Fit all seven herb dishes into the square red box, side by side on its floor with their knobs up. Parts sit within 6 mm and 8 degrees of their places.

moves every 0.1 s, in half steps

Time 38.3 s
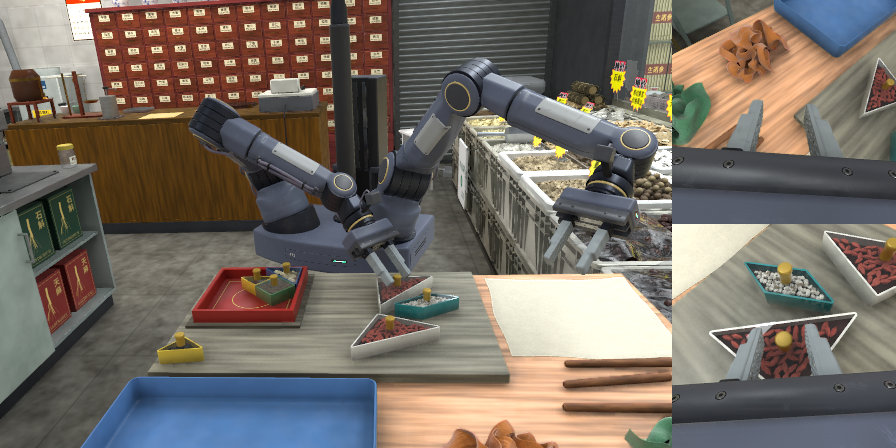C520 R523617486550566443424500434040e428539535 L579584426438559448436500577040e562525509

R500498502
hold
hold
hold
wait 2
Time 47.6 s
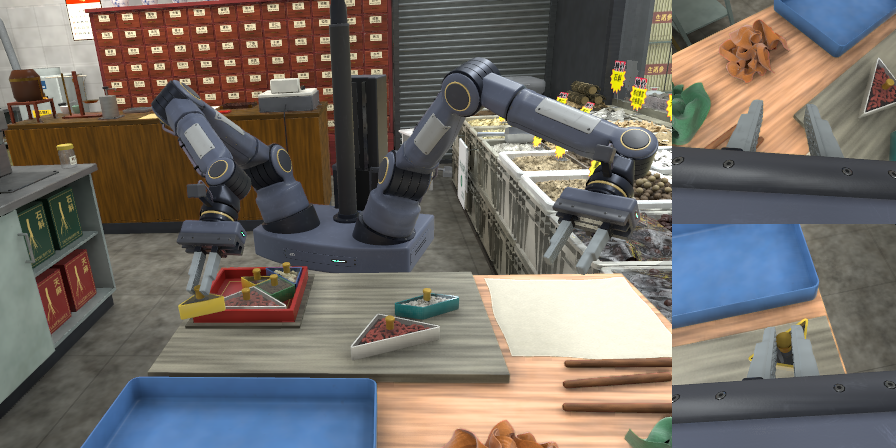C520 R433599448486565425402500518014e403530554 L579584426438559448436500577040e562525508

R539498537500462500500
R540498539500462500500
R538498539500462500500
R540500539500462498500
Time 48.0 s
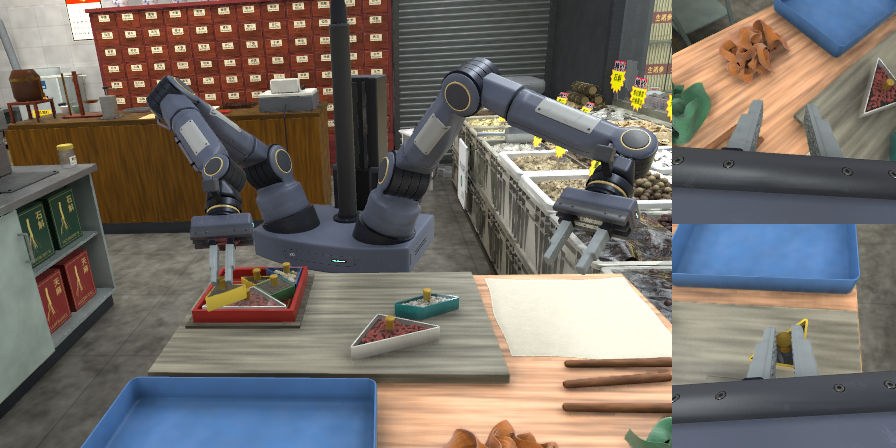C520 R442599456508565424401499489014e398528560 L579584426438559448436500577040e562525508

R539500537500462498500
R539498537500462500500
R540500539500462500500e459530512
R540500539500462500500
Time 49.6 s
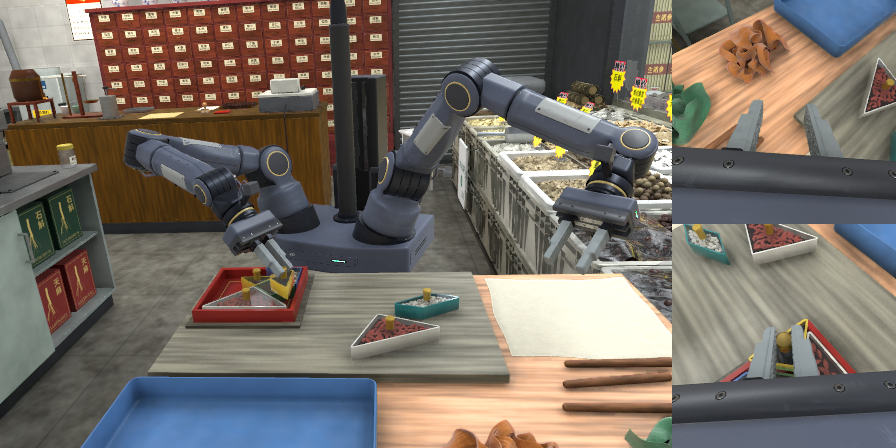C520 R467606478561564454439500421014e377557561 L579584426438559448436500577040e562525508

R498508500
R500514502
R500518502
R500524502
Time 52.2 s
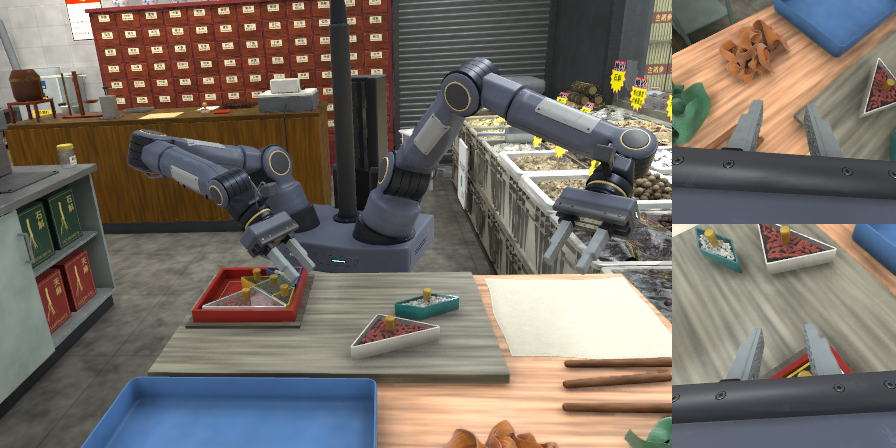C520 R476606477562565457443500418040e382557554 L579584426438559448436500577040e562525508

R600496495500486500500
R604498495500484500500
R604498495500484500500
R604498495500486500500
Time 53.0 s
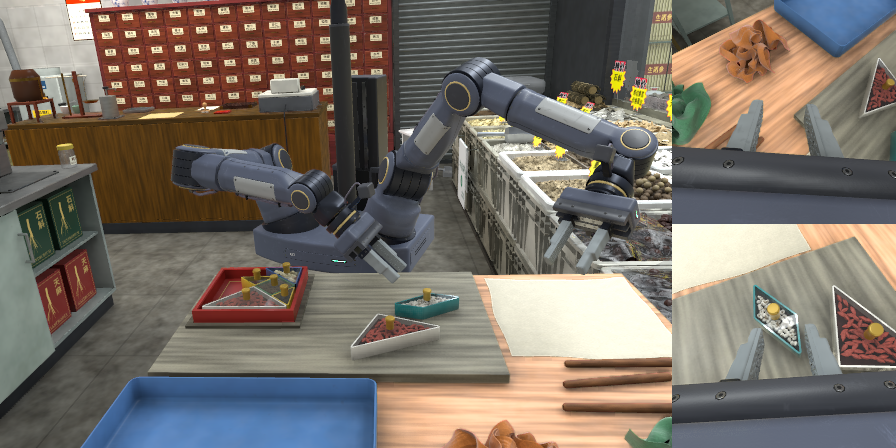C520 R522607472570566473463500407040e414562529 L579584426438559448436500577040e562525509

R572510497500490500500
R548508500498492500500
R522504500
hold
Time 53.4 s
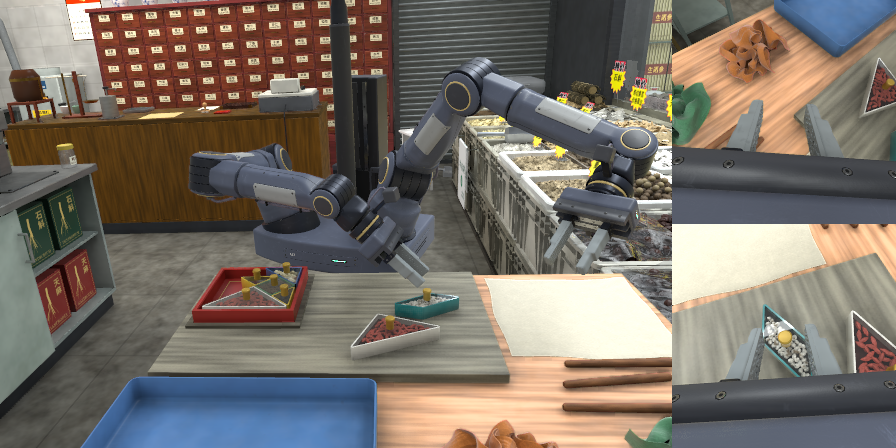C520 R534609471571567476468500405040e424566526 L579584426438559448436500577040e562525509

R500498502
hold
hold
R502506502
R506516499
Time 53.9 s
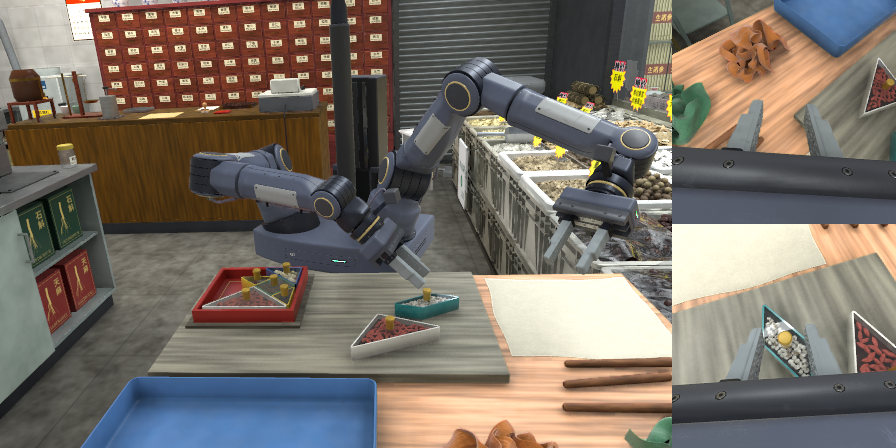C520 R534610471571566476468500405040e425566525 L579584426438559448436500577040e562525509

R510524499
R510526499
R508524499
R506518499500500500460
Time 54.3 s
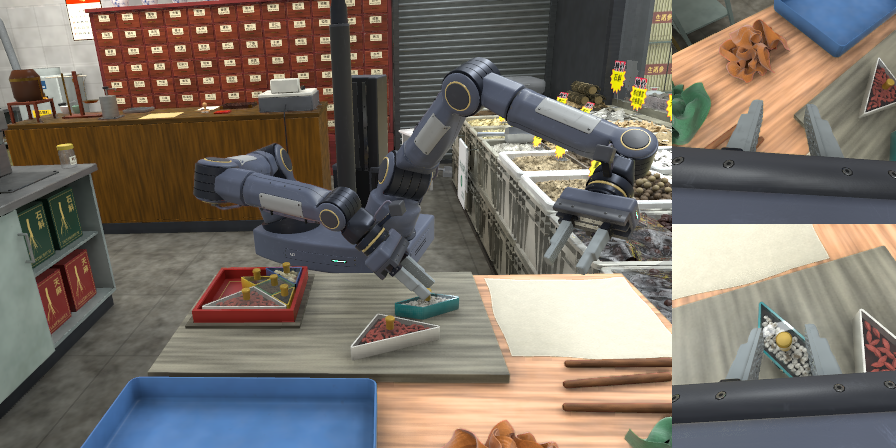C520 R536616470571566476468500405040e427569524 L579584426438559448436500577040e562525509

R502510502
R500502502
hold
hold
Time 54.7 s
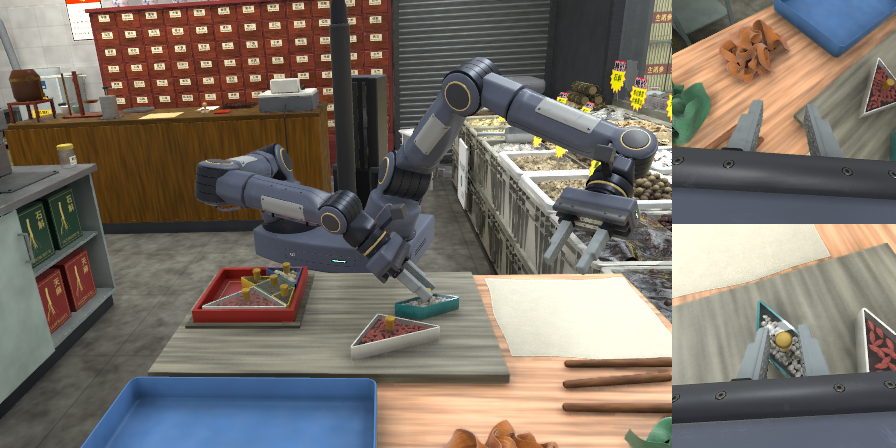C520 R537617470571566476468500405020e428570524 L579584426438559448436500577040e562525509

hold
hold
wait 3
R498490502
R498478502
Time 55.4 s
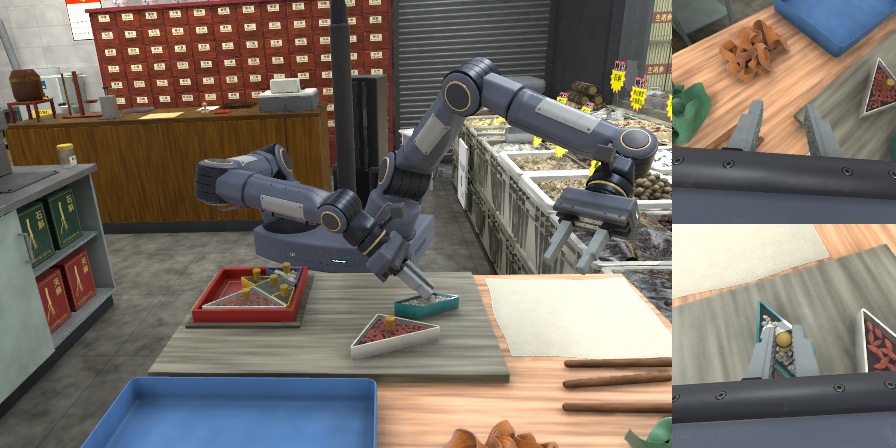C520 R536616470571567476468500405015e428570524 L579584426438559448436500577040e562525509

R493454507
R481432510500502500500
R457428518500506500500
R434436528500510500500
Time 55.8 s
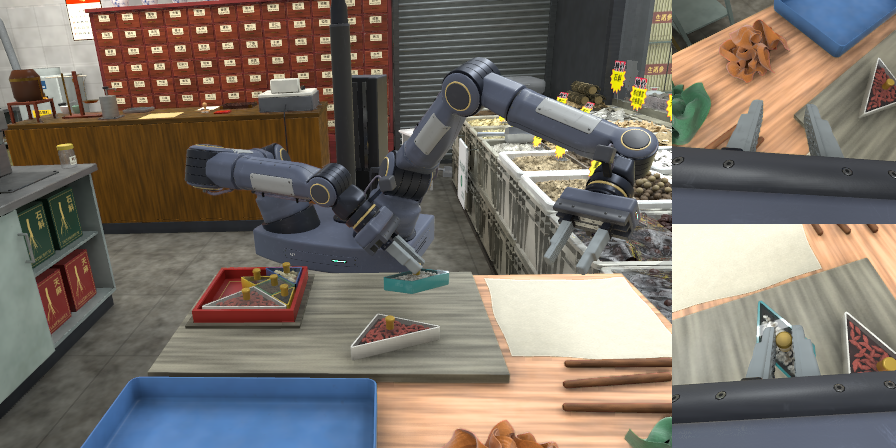C520 R530603473570566474465500406015e423562527 L579584426438559448436500577040e562525509

R417462536500512500500
R405482539500514500500
R401496541502514500500
R401498541502514500500
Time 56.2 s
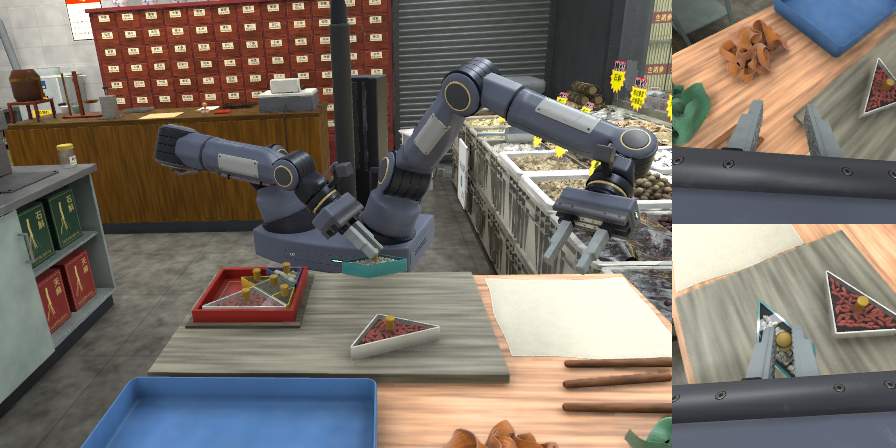C520 R512599480567567467456500410015e405552538 L579584426438559448436500577040e562525509

R401498541500516500500
R403498541500516500500
R401500541500514500500
R401500539500514500500
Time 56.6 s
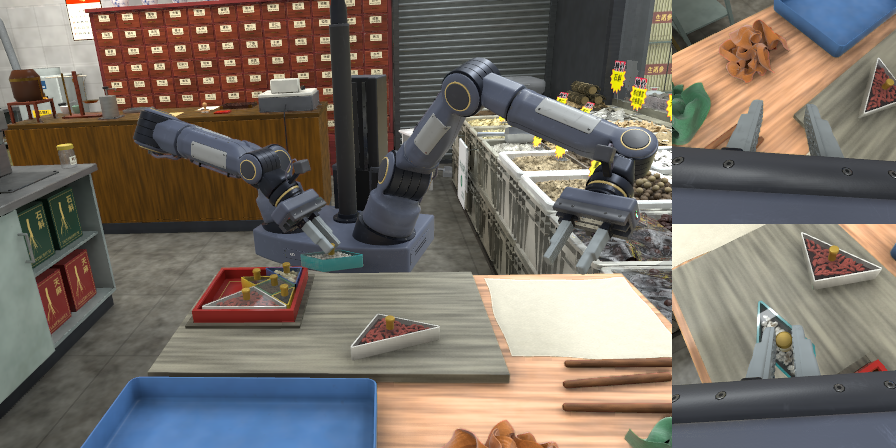C520 R488599490562566459445500417015e389545554 L579584426438559448436500577040e562525508

R399500539500516500500
R401498541500514500500
R401498541500514500500
R401500541500514500500
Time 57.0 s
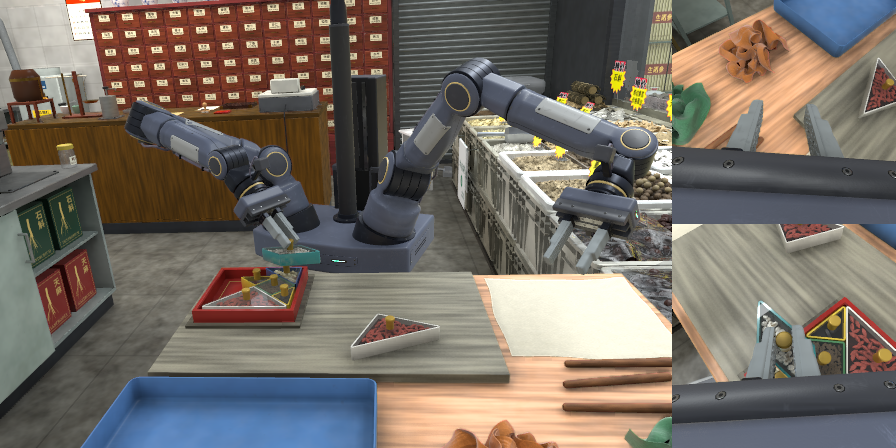C520 R466599499557566452436500424015e376542575 L579584426438559448436500577040e562525508

R403500539500514500500
R405502539500514500500
R421510531500512500500
R438520526500510500500
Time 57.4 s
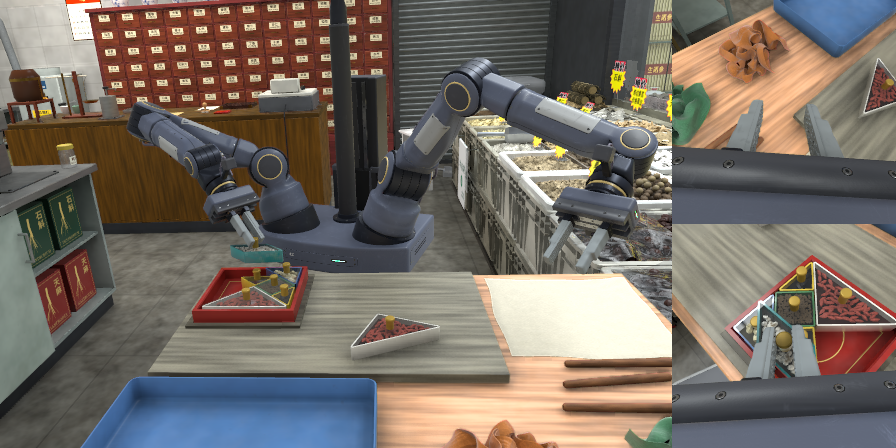C520 R448601507552566446428500430015e369545596 L579584427438559448436500577040e562525508

R465524515
R485524507500502500500
R496518502
R500510502
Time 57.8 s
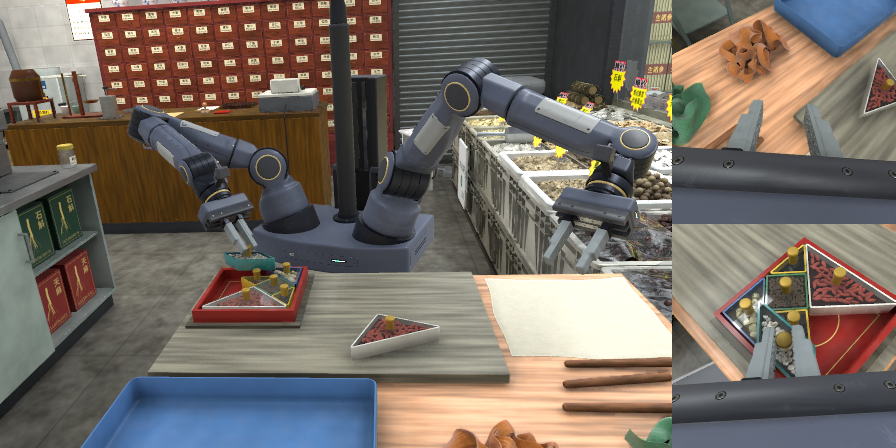C520 R444605508551566446427500431015e367548600 L579584426438559448436500577040e562525508

hold
hold
hold
R500500500
R500504500500502500500
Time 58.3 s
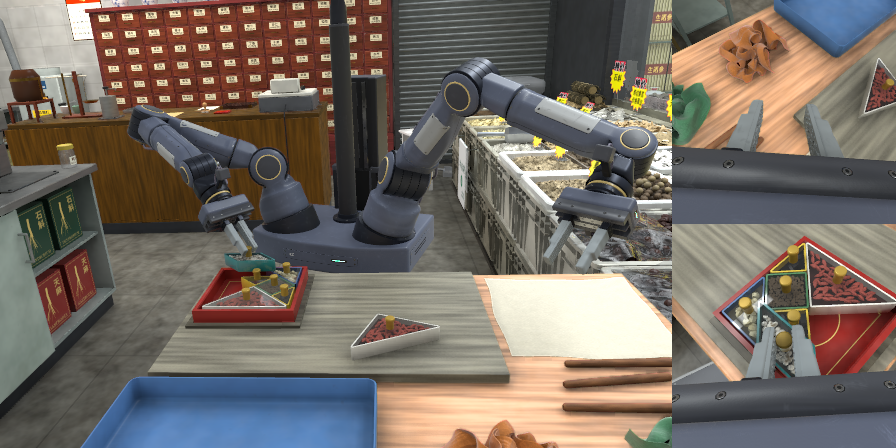C520 R444606508551566446427500432015e367548599 L579584426438559448436500577040e562525508

R500508500
R500508502
R500510504
R500510504
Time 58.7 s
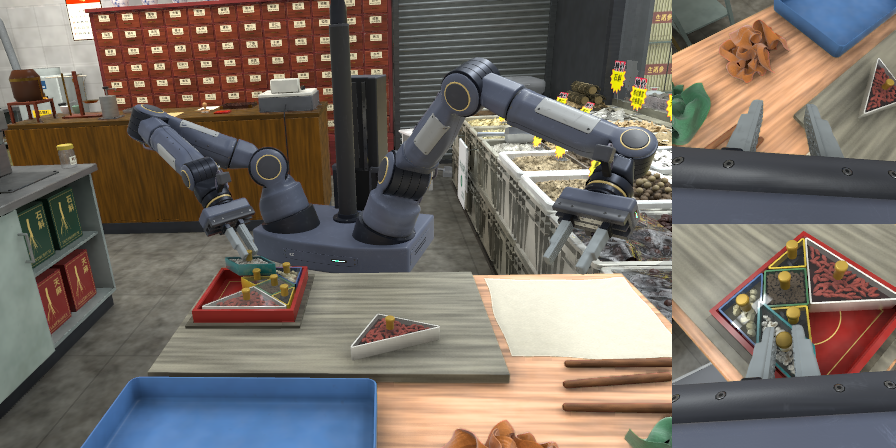C520 R445608508551567445427500432015e368547599 L579584426438559448436500577040e562525508

R500510502
R500510502
R500510502
R500508502e504496496
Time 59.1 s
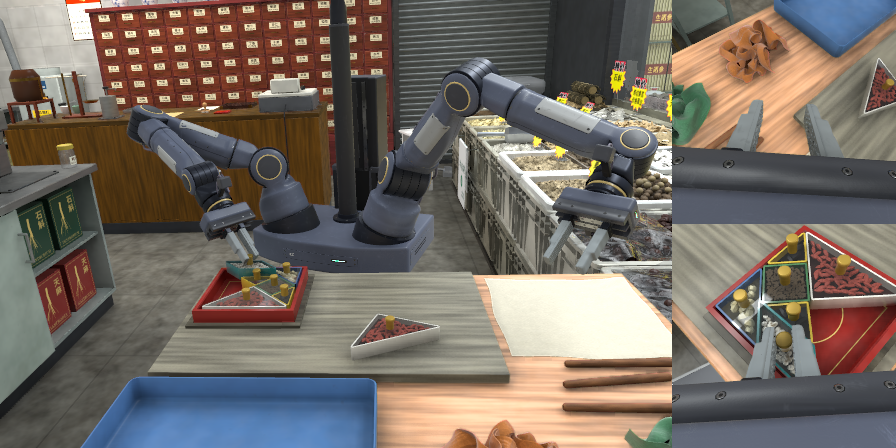C520 R445611508551566445427500432015e368548598 L579584426438559448436500577040e562525508

R498510502
R498510502
R500510502
R500510502
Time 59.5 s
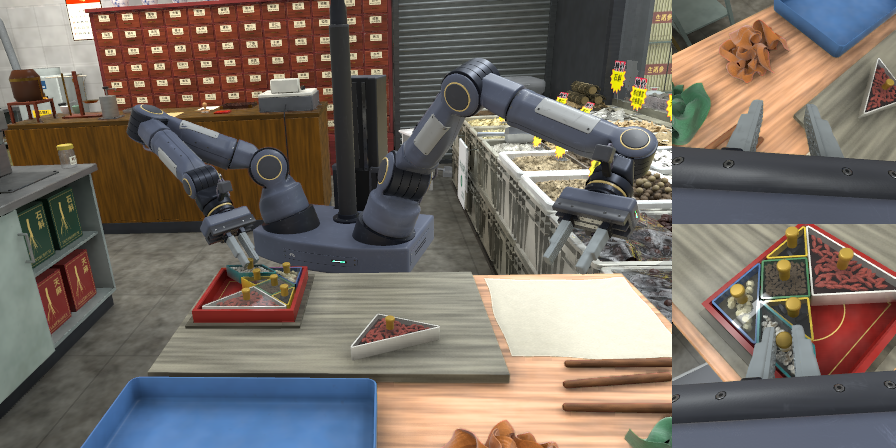C520 R445613508551567445427500432015e368547597 L579584426438559448436500577040e562525508

R500510502
R498508502
R498506502
hold
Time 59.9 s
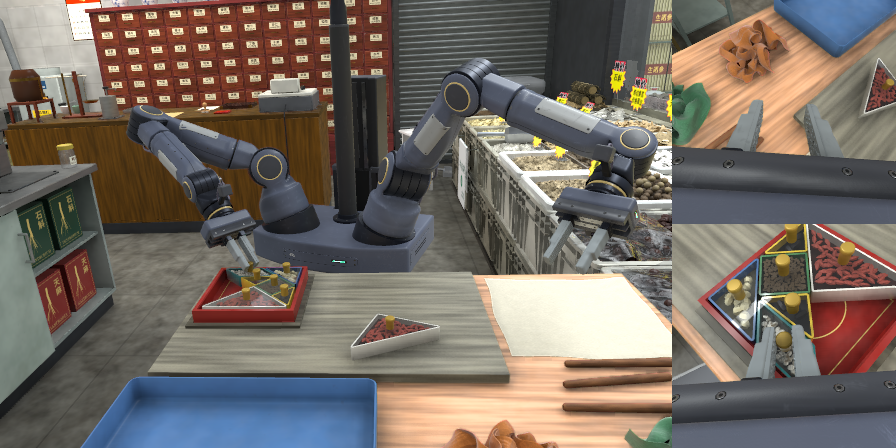C520 R444615508551566445427500432015e368548596 L579584426438559448436500577040e562525508

hold
R500500502500500500525
hold
hold
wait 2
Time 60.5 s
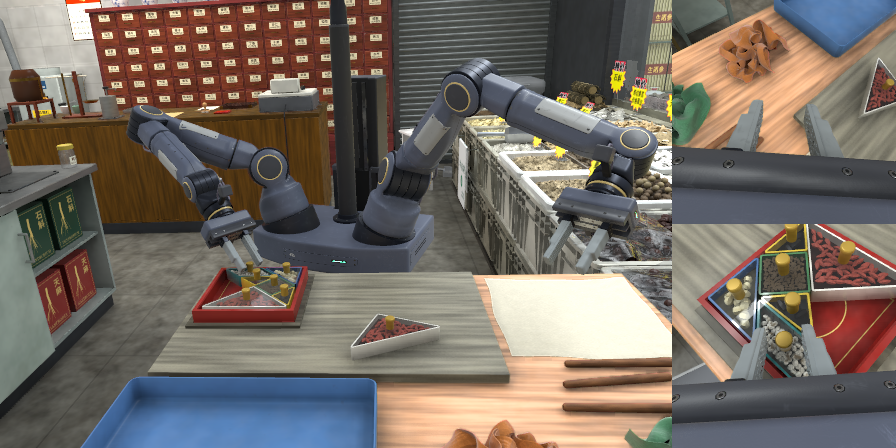C520 R444615508551567445427500432040e368548596 L579584426438559448436500577040e562525508

hold
hold
hold
R500490502
R502480502
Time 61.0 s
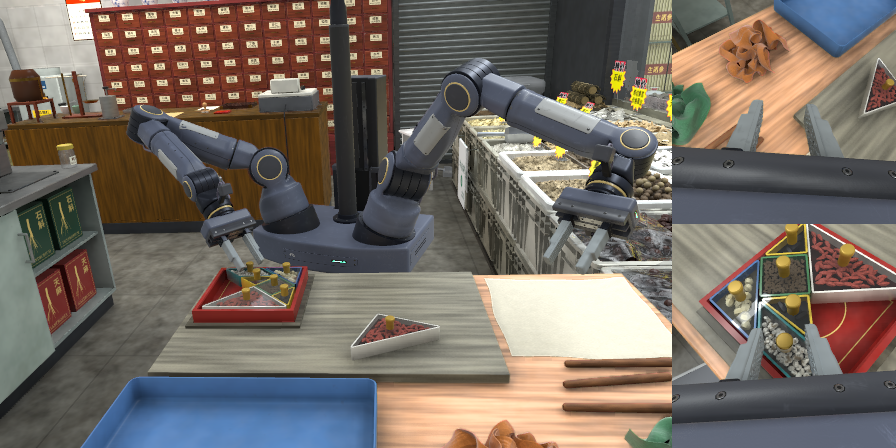C520 R445615508551566445427500432040e368547596 L579584426438559448436500577040e562525508

R506464497
R513456489500498500500
R534466473500494500500
R556480455500492500500
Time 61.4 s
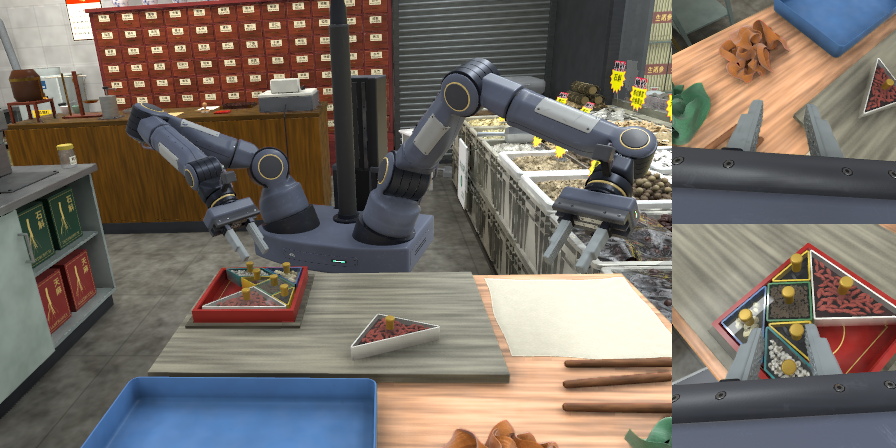C520 R450607503552567447429500430040e369546593 L579584427438559448436500577040e562525508

R571492441500492500500
R578496435498490498500
R580498434498490498500
R578498435498490500500
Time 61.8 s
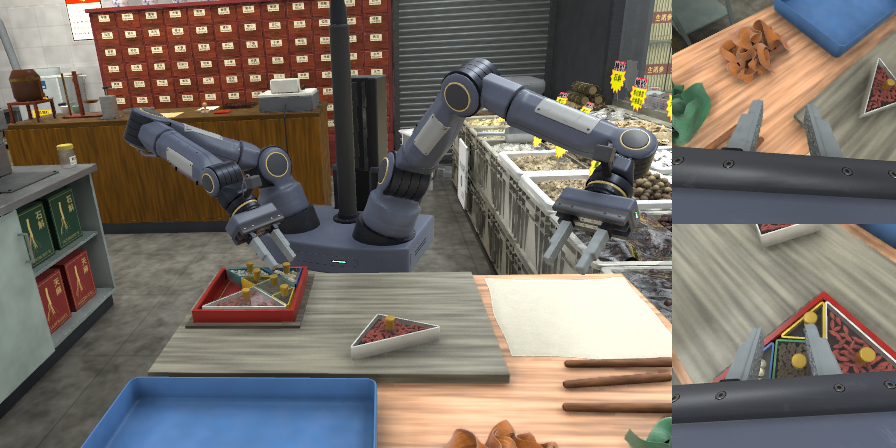C520 R467606488557566451434500425040e376546571 L579584426438559448436500577040e562525508

R580498434500490500500
R580500432500488500500
R576498435498490498500
R578498435498490498500
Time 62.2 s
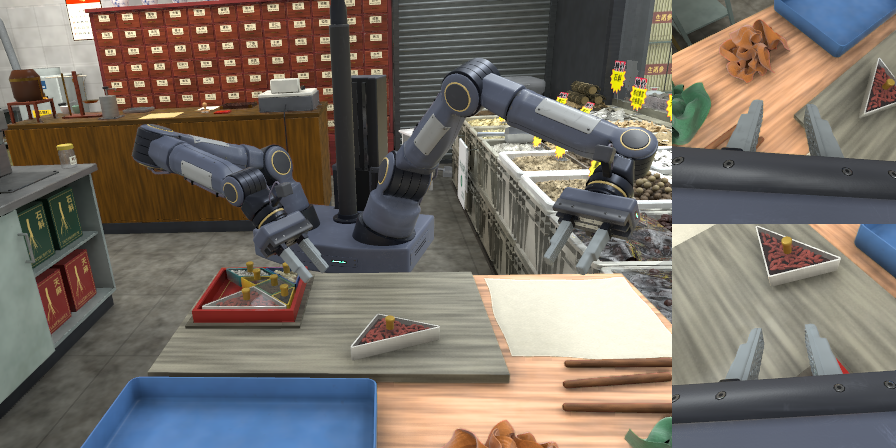C520 R482606474560566455440501420040e388553550 L579585426438559448436500577040e562525509

R580498432498490500500
R580498432498490500500
R580498432498490498500
R576502435498490498500
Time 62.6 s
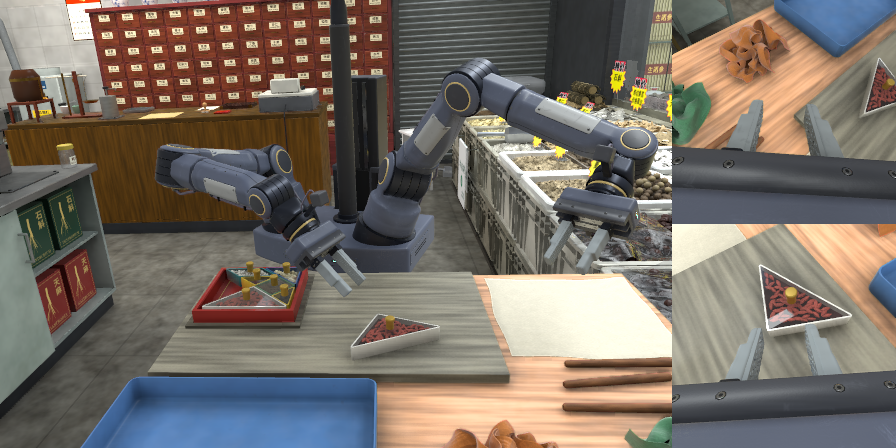C520 R503606457565565461447501415040e404562534 L579584426438559448436500577040e562525509

R569508439498490498500
R556510451498492498500
R535510469
R517504486500498500500
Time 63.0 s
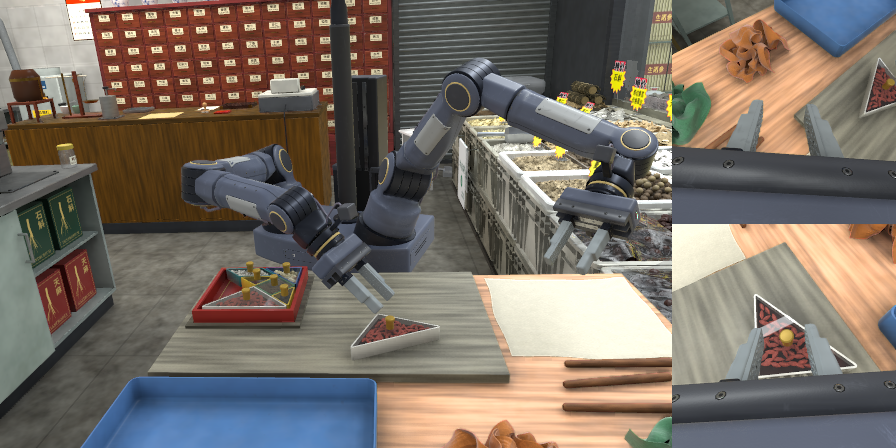C520 R513609448567565464452500412040e419571526 L579585426438559448436500577040e562525509

hold
R498498500
hold
hold
R502508502
